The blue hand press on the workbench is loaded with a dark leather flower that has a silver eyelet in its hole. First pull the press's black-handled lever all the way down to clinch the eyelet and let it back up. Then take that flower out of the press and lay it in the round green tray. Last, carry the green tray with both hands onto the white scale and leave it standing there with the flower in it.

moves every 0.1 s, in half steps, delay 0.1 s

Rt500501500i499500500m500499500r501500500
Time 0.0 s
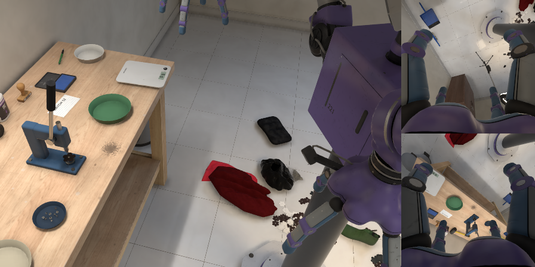C545 R500642531500600500471500404195t500390679i609500679m500609679r391500679 L573642331500600500477500597195t500610679i610500679m500390679r390500679

R493500496496502499500t500512500i488500500m500488500r512500500
R481502491487508497500
R469502483478512493500t500510500i489500500m500489500r511500500
R459502478471516493500t500506499i490500499m500490499r510500499
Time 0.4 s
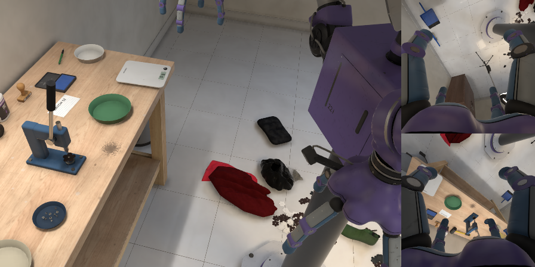C545 R496642529502600491467493406175t500402679i597500679m500597679r403500679 L573642331500600500477500597195t500610679i610500679m500390679r390500679

R449504470464518495500t500505500i489500500m500489500r511500500
R438506462457522495500t500505500i489500500m500489500r511500500
R434508460453524496500t500507500i488500500m500488500r512500500
R431510456450524499500t500508500i489500500m500489500r511500500
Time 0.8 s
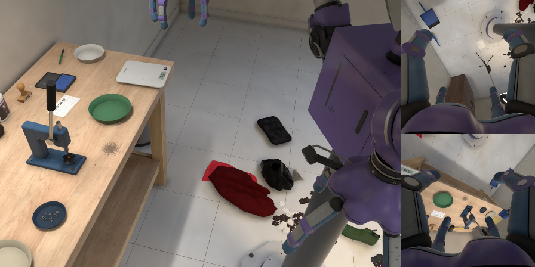C545 R484643521503593463452469418155t500409679i584500679m500584679r416500679 L573642331500600500477500597195t500610679i610500679m500390679r390500679

R433512458449524501500t500509500i489500500m500489500r511500500
R435514459447526502500t500509500i488500500m500488500r512500500
R440514460447526502500t500509500i488500500m500488500r512500500
R445514463447526504500t500509500i488500500m500488500r512500500
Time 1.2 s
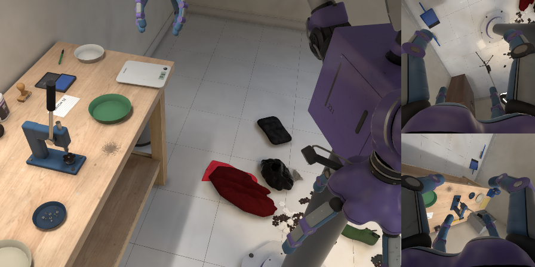C545 R470645510495573432440443444129t500421679i570500679m500570679r430500679 L573642331500600500477500597195t500610679i610500679m500390679r390500679

R448516466447526504500t500509500i488500500m500488500r512500500
R452516467447526504500t500509500i488500500m500488500r512500500
R457514470449528503500t500511500i488500500m500488500r512500500
R460512473449530503500t500512500i488500500m500488500r512500500
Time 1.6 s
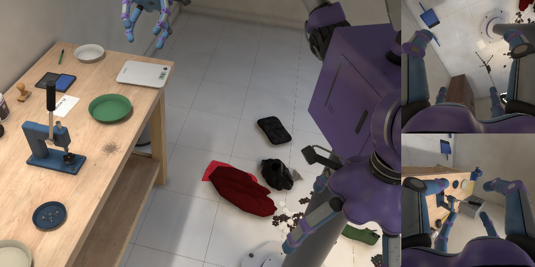C545 R459647503479544413433428480104t500432679i556500679m500556679r444500679 L573642331500600500477500597195t500610679i610500679m500390679r390500679

R463510477451532503500t500512500i489500500m500489500r511500500
R465508478453534502500t500512500i494500500m500494500r506500500
R468504480454534500500t500512500i496500500m500496500r504500500
R471502483456534497500t500505500
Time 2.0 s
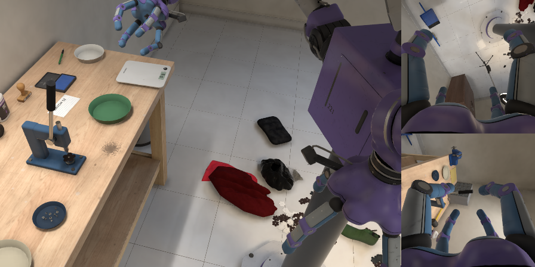C545 R451648498458513410434428520079t500448679i546500679m500546679r454500679 L573642331500600500477500597195t500610679i610500679m500390679r390500679

R473502484458534497500t500507498i487500496m500487496r513500496
R476500486462532496500t500505500i499500500m500499500r501500500
R478500487465532493500t500510497i488500496m500488496r512500496
R478500487468530490500t500502501i505500502m500505502r495500502
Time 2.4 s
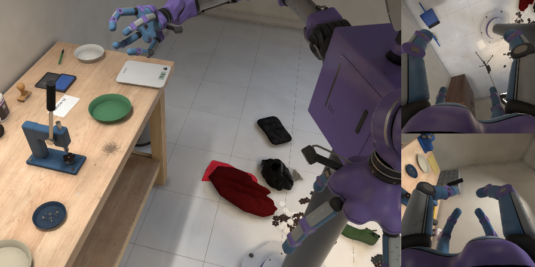C545 R445648496438492422439441553064t500456678i540500678m500540678r460500678 L573642331500600500477500597195t500610679i610500679m500390679r390500679

R482500488472528487500i505500501r495500501
R484502488476526486500
R488502485479522485500
R490502484483518484500
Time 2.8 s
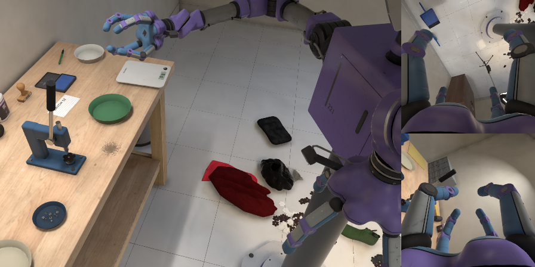C545 R440648495424487436446459573068t500456679i544500679m500544679r456500679 L573642331500600500477500597195t500610679i610500679m500390679r390500679

R490502486486516485500m500501500
R487502489486514485500
R486504487487510483500
R487508481491508480500
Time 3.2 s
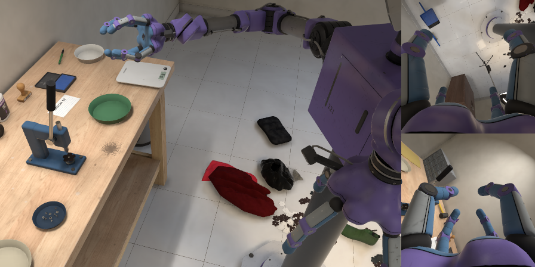C545 R438649493417490445449473582069t500456679i545500679m500545679r455500679 L573642331500600500477500597195t500610679i610500679m500390679r390500679

R486508477492506477500
R477508477491506473500
R470512473491500467500
R462516465492494463500
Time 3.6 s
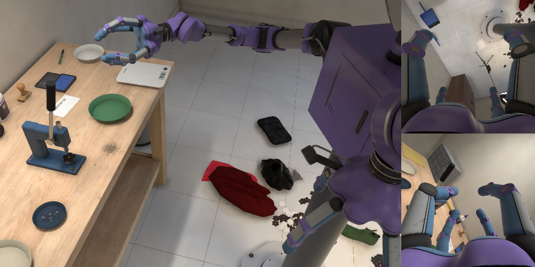C545 R433652488415504448448488585069t500456679i545500679m500545679r455500679 L573642331500600500477500597195t500610679i610500679m500390679r390500679

R453516456496484460500
R446514452498476459500
R442512453496470460500
R441512456494468462500
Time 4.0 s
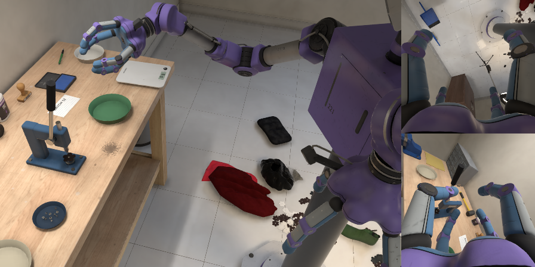C545 R422655478428524435434509575069t500456679i545500679m500545679r455500679 L573642331500600500477500597195t500610679i610500679m500390679r390500679

R446510460493466467500
R451508463490468470500
R459508469488470470500
R464510472487472473500
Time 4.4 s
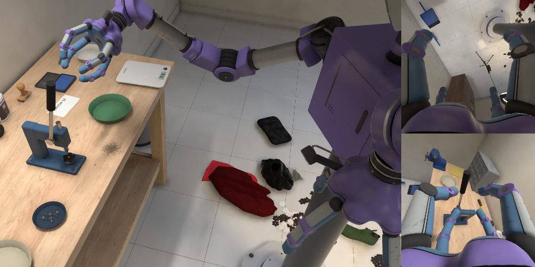C545 R413657470454532418423530555069t500456679i545500679m500545679r455500679 L573642331500600500477500597195t500610679i610500679m500390679r390500679

R473508476488476476500
R481508482489482480500
R489506489492490486500
R495504495496496493500
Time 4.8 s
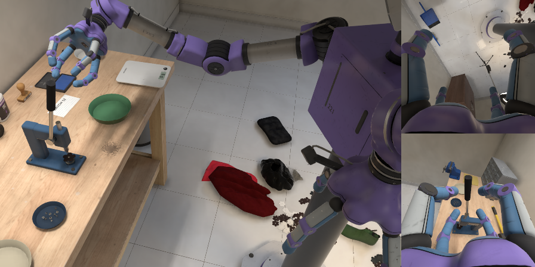C545 R409659465471530409421546540069t500456679i545500679m500545679r455500679 L573642331500600500477500597195t500610679i610500679m500390679r390500679

hold
hold
R495504481t500501500m500499500
R489510459t500506498i492500498m500491497r508500498
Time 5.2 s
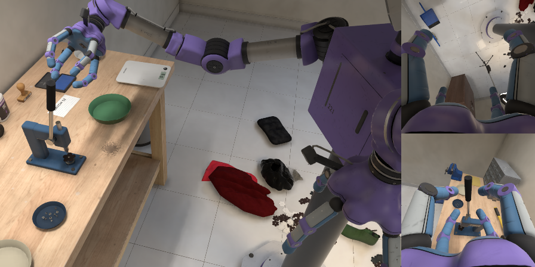C545 R409659464471530409421547540069t500456679i545500679m500545679r455500679 L573642331500600500477500597195t500610679i610500679m500390679r390500679

R485514442t500502500i497500500m500497500r503500500
R483514436t500508498i489500497m500489497r511500497
R482514439t500499501i502500501m500502501r498500501
R485514442i502500501r498500501
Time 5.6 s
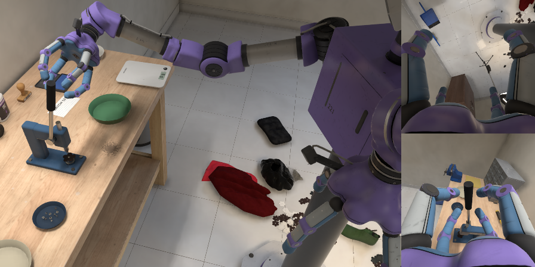C545 R405662451472530409421547540055t500462678i537500677m500537677r463500677 L573642331500600500477500597195t500610679i610500679m500390679r390500679

R488510454
R491508465
R495504481
hold
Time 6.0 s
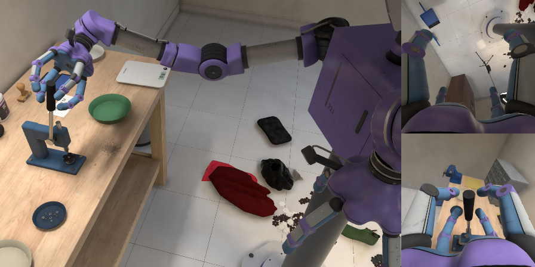C545 R403664443472530409421547540063t500459679i541500679m500541679r459500679 L573642331500600500477500597195t500610679i610500679m500390679r390500679

hold
R510502499502502506500t500506500i495500500m500495500r505500500
R522508496504502514500t500512500i488500500m500489500r512500500
R535514493503500520500t500512500m500489500
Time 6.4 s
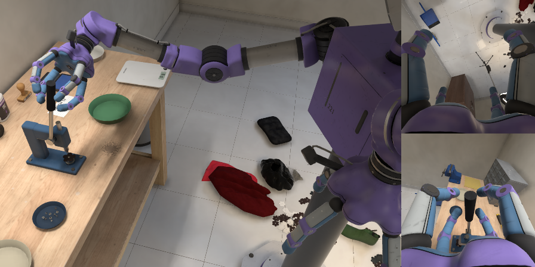C545 R405664443469530410420543542054t500464679i537500679m501538679r463500679 L573642331500600500476500597195t500610679i610500679m500390679r390500679

R543518491505500526500t500502500i495500500m499499500r505500500
R555526488507500533500t500499498i499500498m499496497r501500498
R564534485508498537500t500502497i495500496m499491495r505500496
R569546486509498543500t500509495i488500493m498483492r512500493
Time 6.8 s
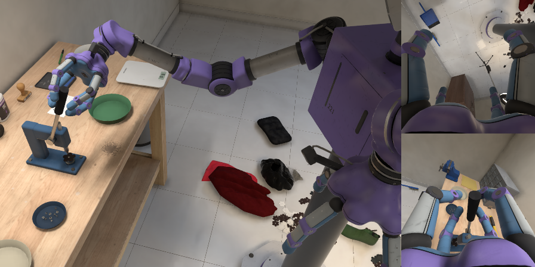C545 R416669440462527411412521544047t500469677i530500677m502536679r470500677 L573642331500600500476500597195t500610679i610500679m500390679r390500679

R571556486510498547500
R569564486511498549500t500507497i491500496m498486494r509500496
R562568486511498549500t500504499i494500498
R555574490509498549500r506501498
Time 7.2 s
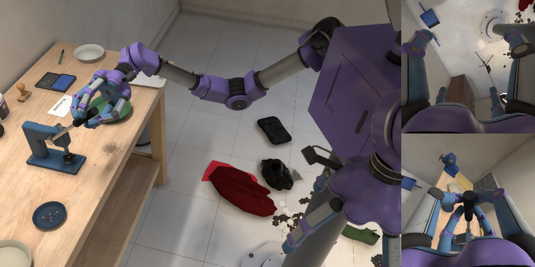C545 R429682437454520413411485543028t500478673i521500673m502526675r477498674 L573642331500600500476500597195t500610679i610500679m500390679r390500679

R549580491509498549500
R542586493511498549500
R534588495510500547500
R526586497509500543500
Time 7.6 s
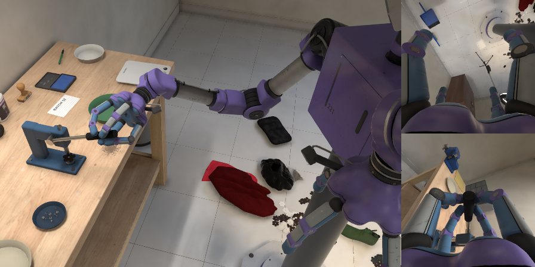C545 R438698435450509414422452540027t500479673i521501673m502526675r477498674 L573642331500600500477500597195t500610679i610500679m500390679r390500679

R518580499508500539500
R511568501507500533500
R505558503507500527500
R501544504506500521500
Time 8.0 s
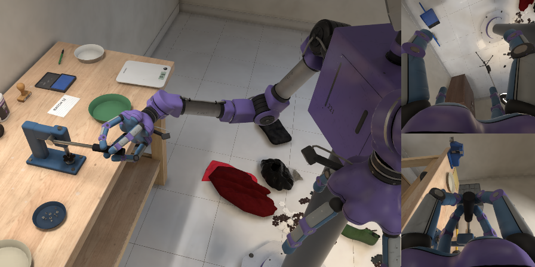C545 R441712434448501414437431537027t500479673i520501673m502526675r477498674 L573642331500600500477500597195t500610679i610500679m500390679r390500679

R501534504504500514500
R501522502502500508500
Rm497491496
hold
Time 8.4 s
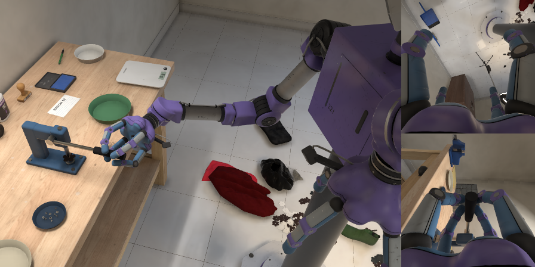C545 R441715434448498414443426536028t500479673i522503674m504527676r480499673 L573642331500600500477500597195t500610679i610500679m500390679r390500679

R501512504
hold
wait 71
R499496504497500490500t500499501i496497498m496491496r502501499
R499480504497500480500t500493503i503497501m496498499r495501502
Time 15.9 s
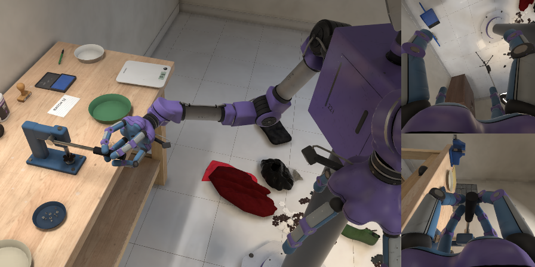C545 R441715434448498414443426536028t500479673i522502674m504527676r480499673 L573642331500600500477500597195t500610679i610500679m500390679r390500679

R497458503495500472500t500486505i512498504m496508502r486502505
R493444504493500467500t500484504i517499504m496513503r482502505
R483430507489500459500i514500504m496512503
R475420507490500453500m495508502r492500502
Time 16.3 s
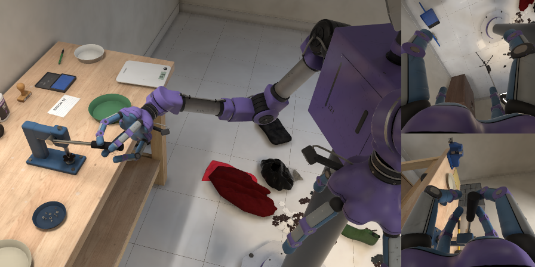C545 R439703435449506414427445540056t500463678i536500678m504539679r464500678 L573642331500600500477500597195t500610679i610500679m500390679r390500679

R467412509489500449500
R459412511488500447500m494501500
R449416511488500447500m494498499
R443420513488500447500
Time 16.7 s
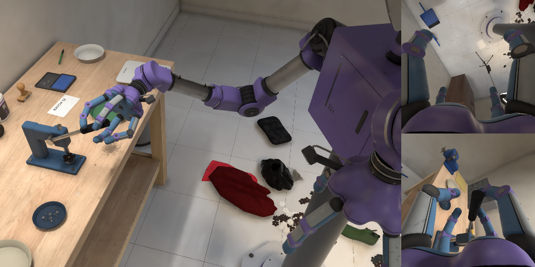C545 R431685437454517413412479543062t500461678i539500679m501544680r461500679 L573642331500600500477500597195t500610679i610500679m500390679r390500679

R436426515488500445500m496496499
R432432516488500445500m496495499
R430442516489500449500m497495498
R430452516490502455500m498495498
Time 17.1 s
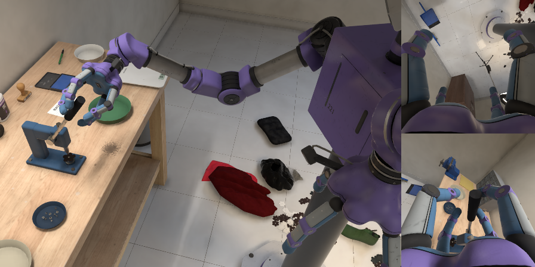C545 R419672440462525411410513542060t500461678i539500679m498542680r461500679 L573642331500600500477500597195t500610679i610500679m500390679r390500679

R438464514492502461500m499495498
R447472512493502467500
R457480509495502474500
R465486509497502480500m500495499
